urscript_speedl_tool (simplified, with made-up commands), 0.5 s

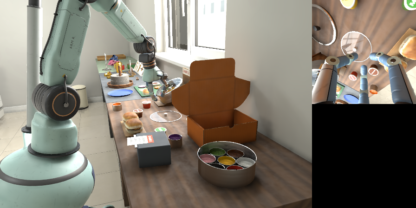R -10 309 1098, 17 97 16, -97 20 -16, 32, tips 0 -25 146, 21 12 146, -20 12 146. Base. Camera 444, -2 30 95, 100 5 0

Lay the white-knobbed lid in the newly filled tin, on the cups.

speedl(in_tool([-0.092, -0.052, 0.151, -0.18, 0.08, -0.23]), a=5)
rq_move(196)
set_thumb([0.000, 0.001, 0.002])
set_index([0.001, 0.000, 0.000])
set_middle([-0.001, 0.001, 0.001])
set_base([0.000, 0.000, 0.000])
